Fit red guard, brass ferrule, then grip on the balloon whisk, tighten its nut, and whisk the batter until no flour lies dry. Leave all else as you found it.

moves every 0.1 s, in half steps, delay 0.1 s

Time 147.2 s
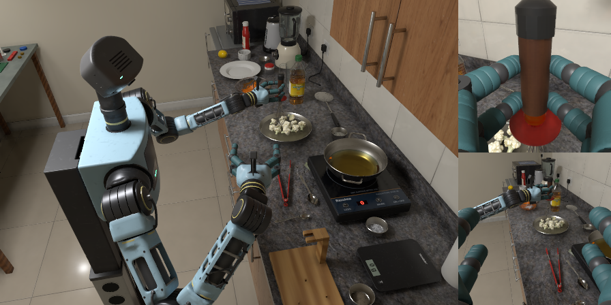C538 R509646435510504599600500490090t519447631i519553631m481553631r481447631e456698355 L544686593586500551551500414016t519516630i519484630m481484630r481517630e423706554

hold
B500502500
B500503500
B500504500
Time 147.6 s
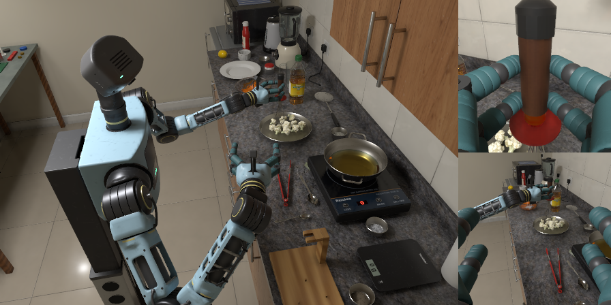C538 R509646436510504599600500490090t519447631i519553631m481553631r481447631e456698356 L544686594586500551551500414016t519516630i519484630m481484630r481517630e423706555

B500504500
B500504500
B500504500
B500504500
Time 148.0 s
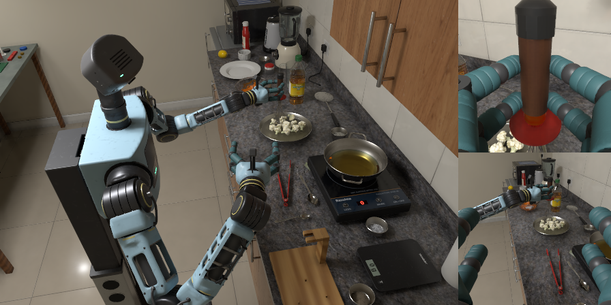C538 R509646437510504599600500490090t519447631i519553631m481553631r481447631e456698358 L543686595586500551551500414016t519516630i519484630m481484630r481517630e423706557

B500505500
B500505500
B500505500
B500505500
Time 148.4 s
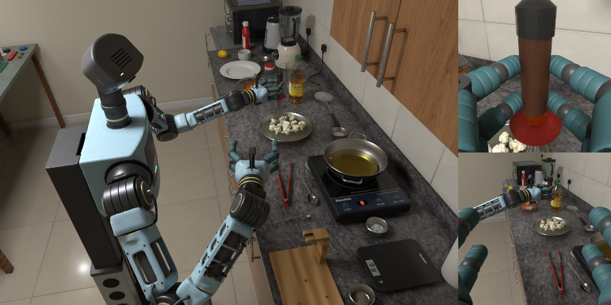C538 R509646439510504599600500490090t519447631i519553631m481553631r481447631e456698360 L543686597586500551551500414016t519516630i519484630m481484630r481517630e422706559

B500506500
B500506500
B500506500
B500505500
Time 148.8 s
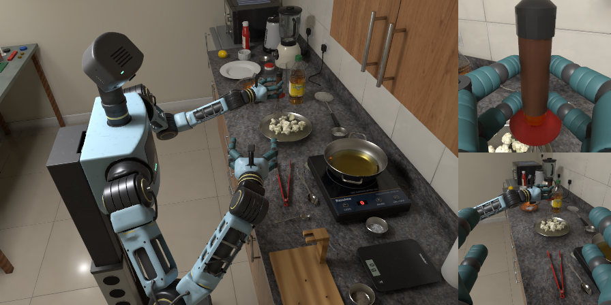C538 R508646442510504599600500490090t519447631i519553631m481553631r481447631e455698362 L543686600586500551551500414016t519516630i519484630m481484630r481517630e422706561

B500505500
B500505500
B500506500
B500505500
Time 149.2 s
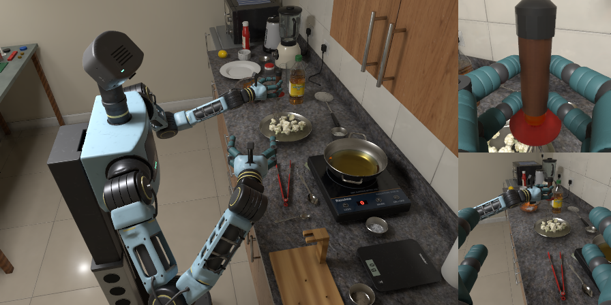C538 R508646444510504599600500490090t519447631i519553631m481553631r481447631e455698364 L542686602586500551551500414016t519516630i519484630m481484630r481517630e422706563

B500505500
B500505500
B500505500
B500504500
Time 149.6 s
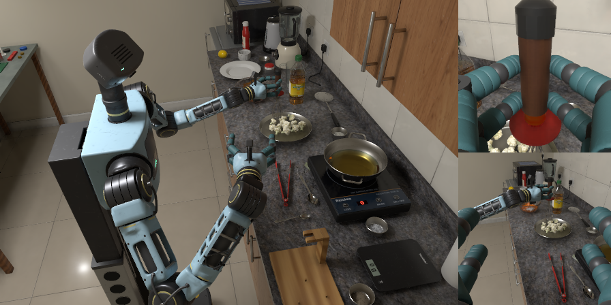C538 R508646446510504599600500490090t519447631i519553631m481553631r481447631e454698366 L542686604586500551551500414016t519516630i519484630m481484630r481517630e421706565

B500503500
B500503500
B500503500
B500503500
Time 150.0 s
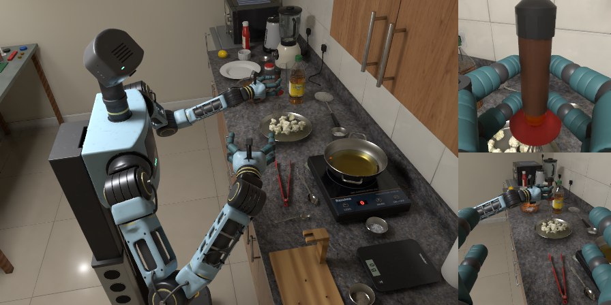C538 R507646447510504599600500490090t519447631i519553631m481553631r481447631e454698368 L542686605586500551551500414016t519516630i519484630m481484630r481517630e421706567

hold
B500502500
hold
hold
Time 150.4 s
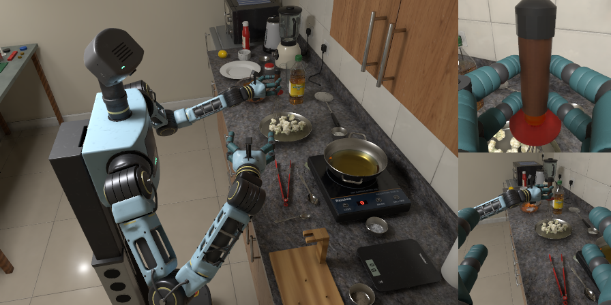C538 R507646448510504599600500490090t519447631i519553631m481553631r481447631e454698369 L542686606586500551551500414016t519516630i519484630m481484630r481517630e421706568

hold
B500501500
B499502500
B499504500
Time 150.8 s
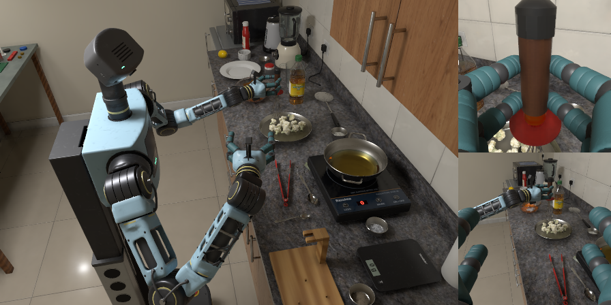C538 R507646448510504599600500490090t519447631i519553631m481553631r481447631e454698369 L542686606586500551551500414016t519516630i519484630m481484630r481517630e421706568

B500505500
B501507500
B500508500
B500509500
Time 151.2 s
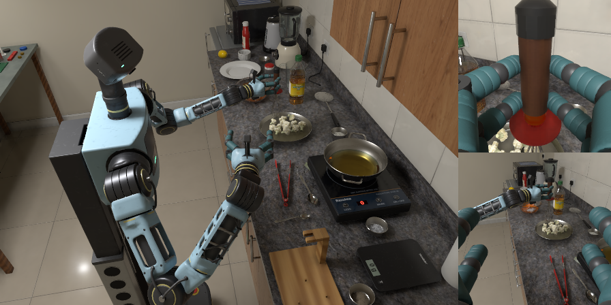C538 R507646451510504599600500490090t519447631i519553631m481553631r481447631e454698371 L541686609586500551551500414016t519516630i519484630m481484630r481517630e420706570

B500509500
B500510500
B500510500
B500511500
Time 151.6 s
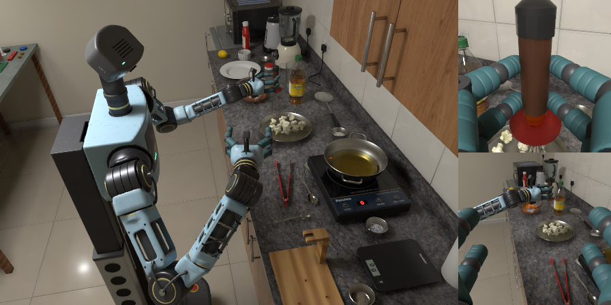C538 R506646455510504599600500490090t519447631i519553631m481553631r481447631e453698375 L540686613586500551551500414016t519516630i519484630m481484630r481517630e420706574

B500511500
B500510500
B500509501
B500508501
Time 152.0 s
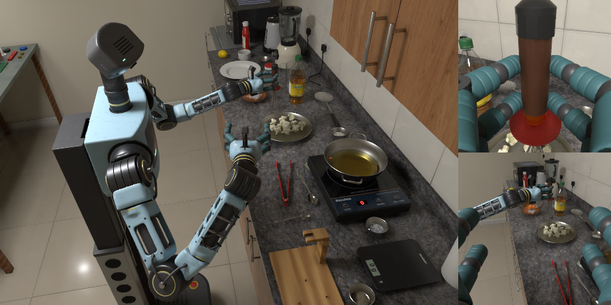C538 R505646460510504599600500490090t519447631i519553631m481553631r481447631e452698380 L540686618586500551551499414016t519516630i519484630m481484630r481517630e419706578

B500507500
B500506499
B500505500
hold
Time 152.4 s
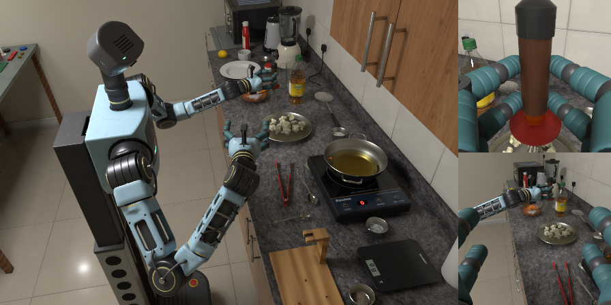C538 R505646462510504599600500490090t519447631i519553631m481553631r481447631e452698383 L539686620586500551551500414016t519516630i519484630m481484630r481517630e419706581

hold
B500501500
B500502500
B500504500
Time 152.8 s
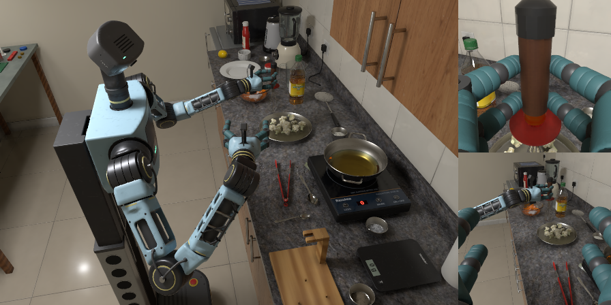C538 R505646463510504599600500490090t519447631i519553631m481553631r481447631e452698383 L539686621586500551551500414016t519516630i519484630m481484630r481517630e418706582

B500505500
B500507500
B500508500
B500509500
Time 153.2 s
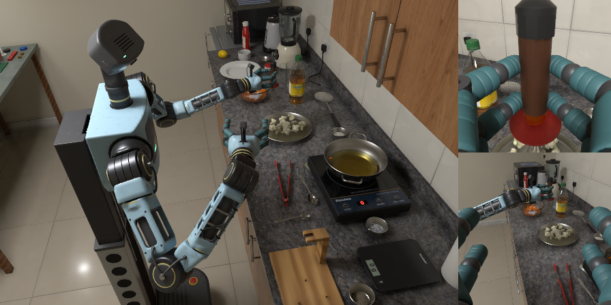C538 R504646465510504599600500490090t519447631i519553631m481553631r481447631e451698385 L539686623586500551551500414016t519516630i519484630m481484630r481517630e418706584

B499509500
B499510500
B500511500
B501511500
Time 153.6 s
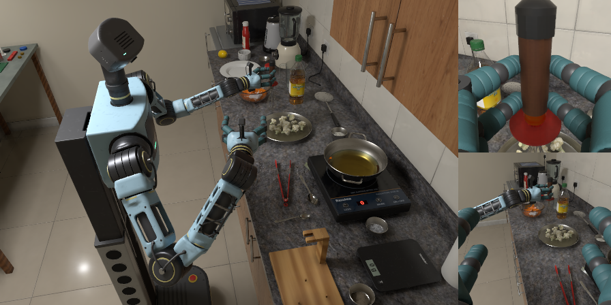C538 R504646469510504599600500490090t519447631i519553631m481553631r481447631e451698389 L538686627586500551551500414016t519516630i519484630m481484630r481517630e417706588

B500510500
B500509500
B500509500
B500508500
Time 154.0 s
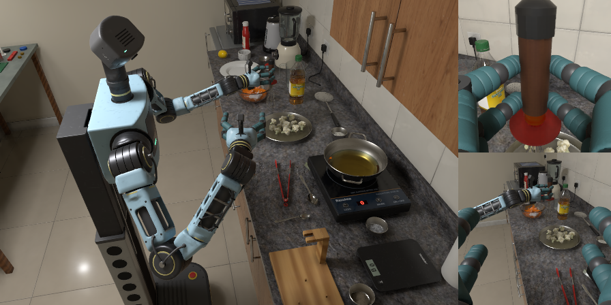C538 R503646474510504599600500490090t519447631i519553631m481553631r481447631e450698394 L537686632586500551551499414016t519516630i519484630m481484630r481517630e417706592

B500507500
B500505500
B500504500
hold
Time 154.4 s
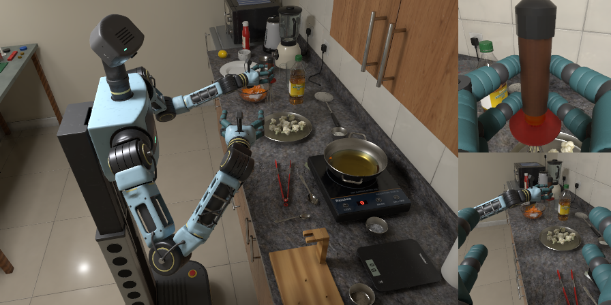C538 R502646476510504599600500490090t519447631i519553631m481553631r481447631e449698397 L537686634586500551551499414016t519516630i519484630m481484630r481517630e416706595

hold
B500501500
B500503500
B500505500
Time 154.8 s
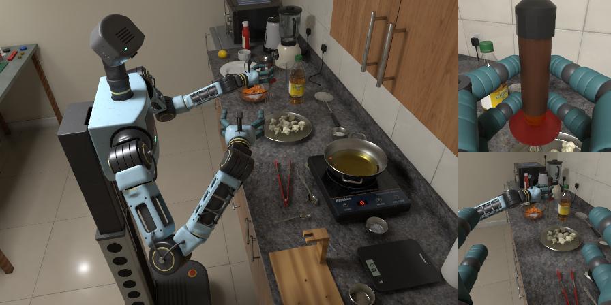C538 R503646476510504599600500490090t519447631i519553631m481553631r481447631e449698397 L537686635586500551551500414016t519516630i519484630m481484630r481517630e416706596

B500506500
B500507500
B500508500
B500509500
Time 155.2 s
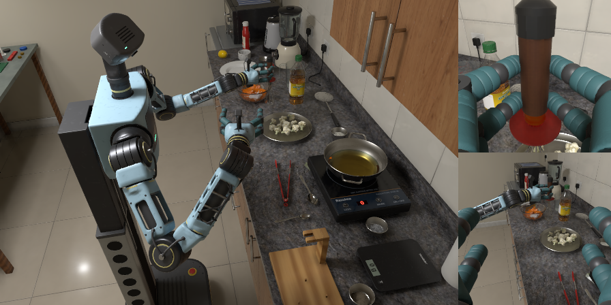C538 R502646479510504599600500490090t519447631i519553631m481553631r481447631e449698400 L536686637586500551551500414016t519516630i519484630m481484630r481517630e416706598

B500510500
B500510500
B500511500
B500511500
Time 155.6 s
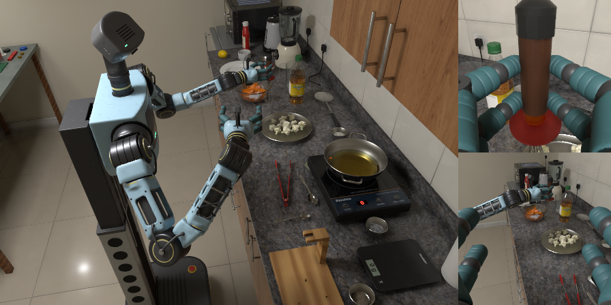C538 R501646483510504599600500490090t519447631i519553631m481553631r481447631e448698404 L536686642586500551551500414016t519516630i519484630m481484630r481517630e415706602

B500510500
B500509500
B500509500
B500508500
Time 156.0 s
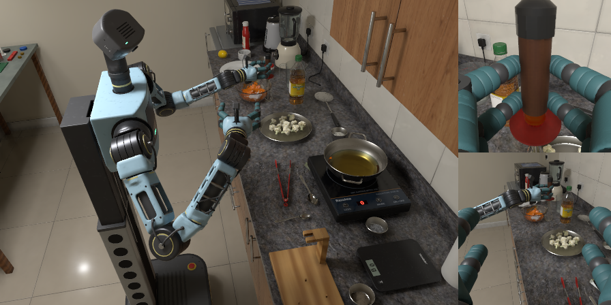C538 R501646488510504599600500490090t519447631i519553631m481553631r481447631e448698408 L535686646586500551551499414016t519516630i519484630m481484630r481517630e414706607

B500506500
B500505500
B500504500
hold
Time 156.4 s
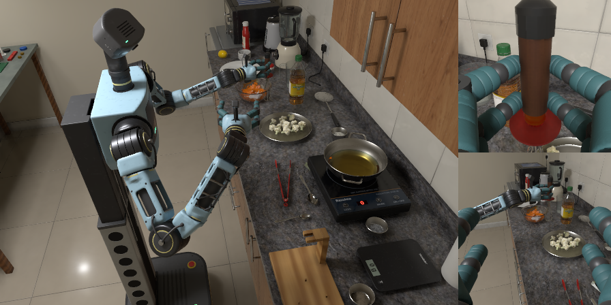C538 R500646490510504599600500490090t519447631i519553631m481553631r481447631e447698411 L534686648586500551551499414016t519516630i519484630m481484630r481517630e414706609

hold
B500501500
B500503500
B500505500
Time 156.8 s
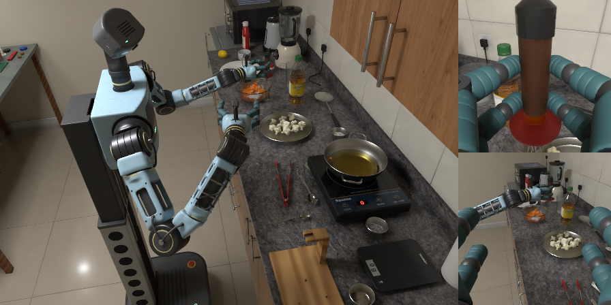C538 R500646491510504599600500490090t519447631i519553631m481553631r481447631e447698411 L534686649586500551551500414016t519516630i519484630m481484630r481517630e414706610

B500506500
B500507500
B500508500
B500510500
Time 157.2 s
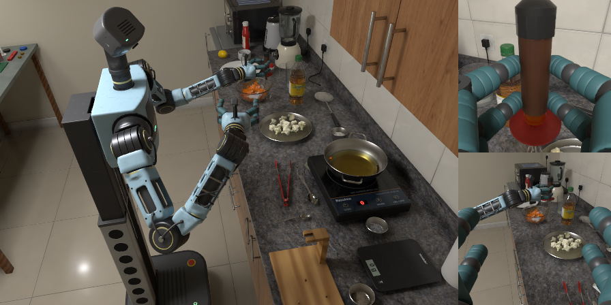C538 R500646494510504599600500490090t519447631i519553631m481553631r481447631e447698414 L534686652586500551551499414016t519516630i519484630m481484630r481517630e413706612

B500510500
B500510500
B499510500
B499511500
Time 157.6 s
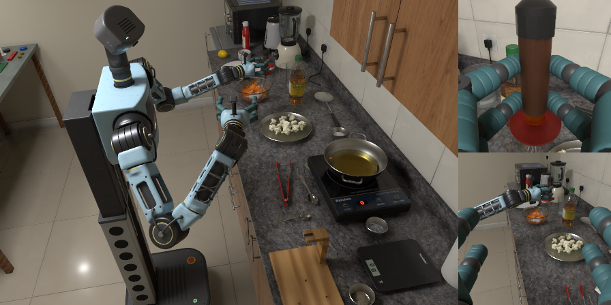C538 R499646498510504599600500490090t519447631i519553631m481553631r481447631e446698418 L533686656586500551551500414016t519516630i519484630m481484630r481517630e413706616

B500510500
B500509500
B500508500
B500508500
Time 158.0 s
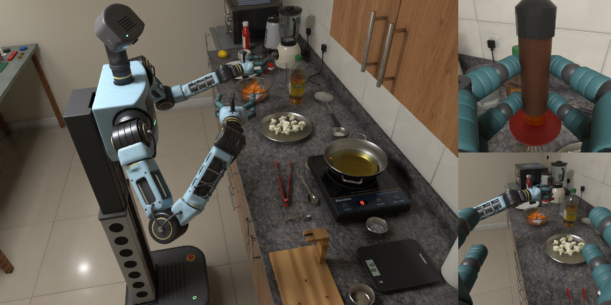C538 R498646502510504599600500490090t519447631i519553631m481553631r481447631e445698422 L532686660586500551551499414016t519516630i519484630m481484630r481517630e412706621

B500506500
Lt500477489m500534480r500465478 B500504500
B500503500
hold
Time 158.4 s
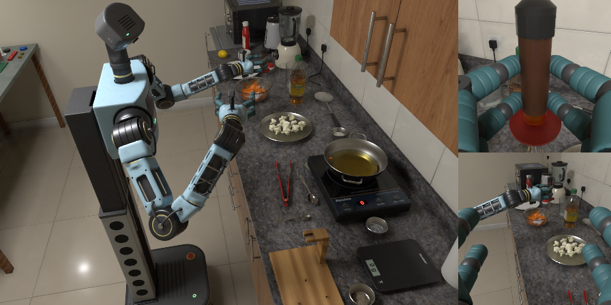C538 R498646504510504599600500490090t519447631i519553631m481553631r481447631e445698425 L532686662586500551551499414016t519516630i519484630m481484630r481517630e411706623

hold
hold
B500501500
hold
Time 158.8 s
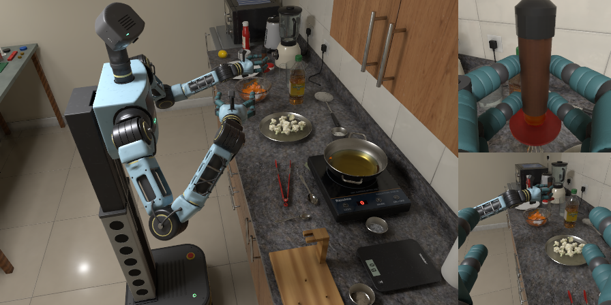C538 R498646504510504599600500490090t519447631i519553631m481553631r481447631e445698425 L532686662586500551551500414016t519516630i519484630m481484630r481517630e411706624

B500502500
B500503500
B500503500
B500503500
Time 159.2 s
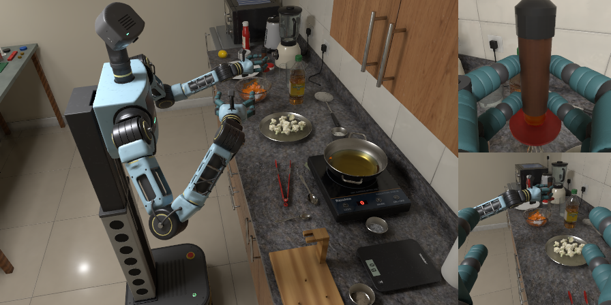C538 R498646505510504599600500490090t519447631i519553631m481553631r481447631e444698426 L532686663586500551551500414016t519516630i519484630m481484630r481517630e411706625

B500504500
B500504500
B500504500
B500504500
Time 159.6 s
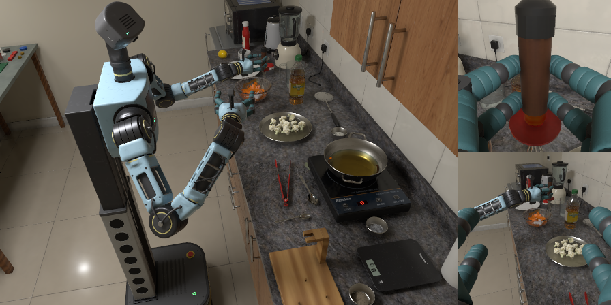C538 R497646507510504599600500490090t519447631i519553631m481553631r481447631e444698427 L532686665586500551551500414016t519516630i519484630m481484630r481517630e411706626

B500505500
B500505500
B500505500
B500506500
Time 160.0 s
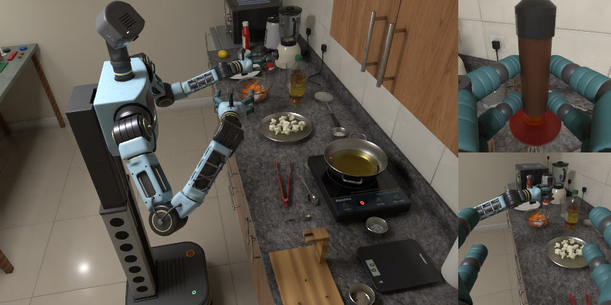C538 R497646509510504599600500490090t519447631i519553631m481553631r481447631e444698429 L531686667586500551551500414016t519516630i519484630m481484630r481517630e411706628

B500506500
B500506500
B500505500
B500505500
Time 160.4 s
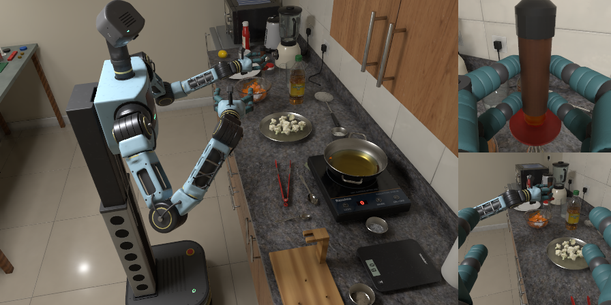C538 R497646511510504599600500490090t519447631i519553631m481553631r481447631e444698432 L531686669586500551551500414016t519516630i519484630m481484630r481517630e410706630

B500505500
B500506500
B500506500
B500505500
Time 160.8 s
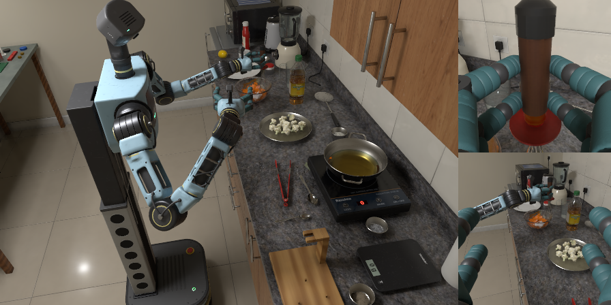C538 R496646513510504599600500490090t519447631i519553631m481553631r481447631e443698434 L531686671586500551551500414016t519516630i519484630m481484630r481517630e410706633

B500504500
B500504500
B500505500
B500504500
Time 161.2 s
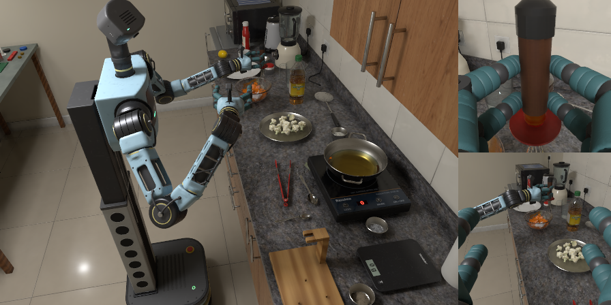C538 R496646515510504599600500490090t519447631i519553631m481553631r481447631e443698436 L530686673586500551551500414016t519516630i519484630m481484630r481517630e409706635

B500504500
B500503500
B500503500
B500502500
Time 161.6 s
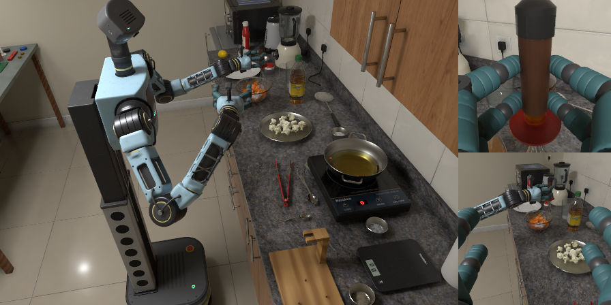C538 R496646517510504599600500490090t519447631i519553631m481553631r481447631e443698437 L530686675586500551551499414016t519516630i519484630m481484630r481517630e409706636

B500502500
B500502500
hold
hold
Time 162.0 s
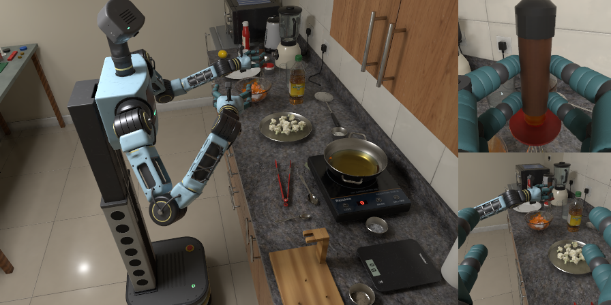C538 R496646518510504599600500490090t519447631i519553631m481553631r481447631e442698438 L530686676586500551551500414016t519516630i519484630m481484630r481517630e409706637

hold
B500501500
B500502500
B500504500
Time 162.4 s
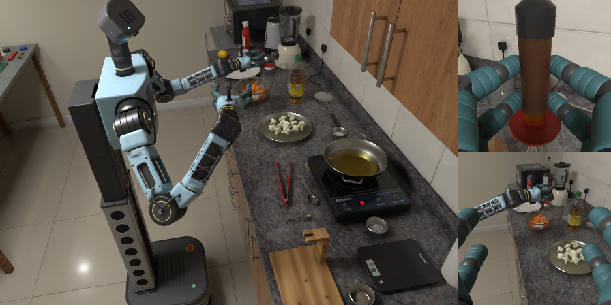C538 R496646518510504599600500490090t519447631i519553631m481553631r481447631e442698439 L530686676586500551551500414016t519516630i519484630m481484630r481517630e409706637

B500505500
B500507500
B500508500
B500509500
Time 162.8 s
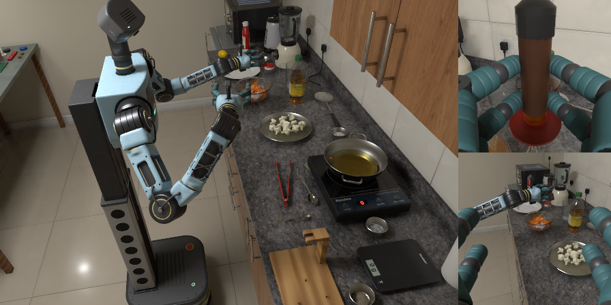C538 R495646520510504599600500490090t519447631i519553631m481553631r481447631e442698441 L529686678586500551551500414016t519516630i519484630m481484630r481517630e409706639

B500510500
B500511500
B500512500
B500513500
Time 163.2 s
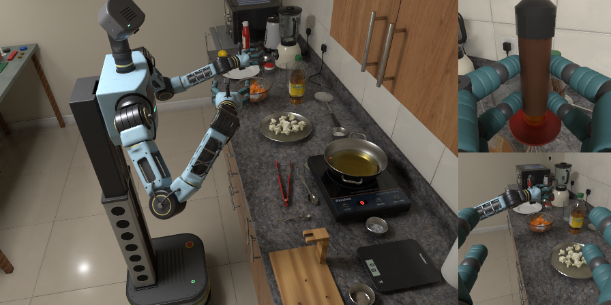C538 R494646525510504599600500490090t519447631i519553631m481553631r481447631e441698445 L529686683586500551551500414016t519516630i519484630m481484630r481517630e408706644

B500515500
B500516500
B500516500
B500516500
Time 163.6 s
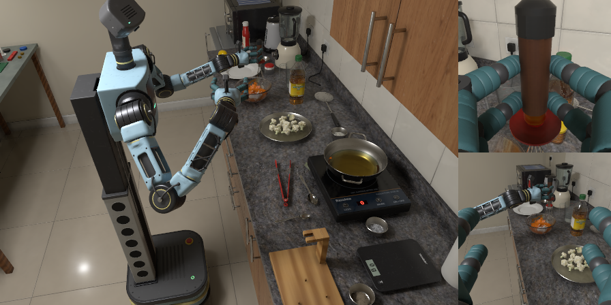C538 R493646531510504599600500490090t519447631i519553631m481553631r481447631e440698451 L528686689586500551551500414016t519516630i519484630m481484630r481517630e407706650

B500517500
Li501532482m501534480r501465478 B500517500
B499517500
B499518501
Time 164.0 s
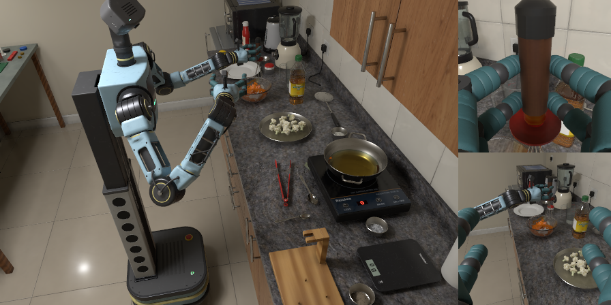C538 R492646538510504599600500490090t519447631i519553631m481553631r481447631e439698458 L526686696586500551551500414016t519516630i519484630m481484630r481517630e406706657

B500518501
B500518500
B500517499
B500517500
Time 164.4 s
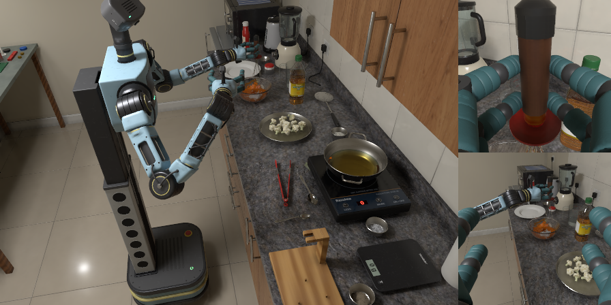C538 R491646546510504599600500490090t519447631i519553631m481553631r481447631e438698465 L525686704586500551551499414016t519516630i519484630m481484630r481517630e404706664

B500517500
B500516500
B500515500
B500514500
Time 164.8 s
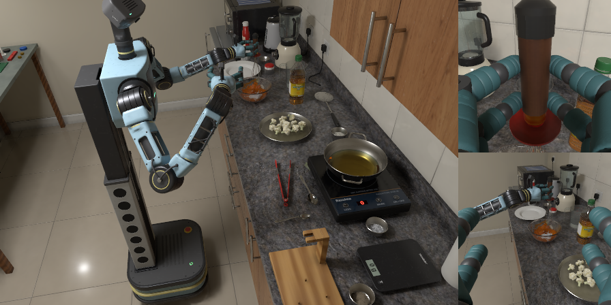C538 R490646553510504599600500490090t519447631i519553631m481553631r481447631e437698472 L524686711586500551551499414016t519516630i519484630m481484630r481517630e403706671

B500514500
B500513500
B500512500
B500510500
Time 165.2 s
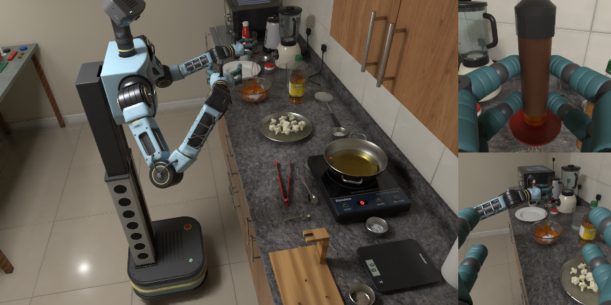C538 R489646558510504599600500490090t519447631i519553631m481553631r481447631e436698478 L523686716586500551551500414016t519516630i519484630m481484630r481517630e402706677

B500509500
B500508500
B500507500
B500505500
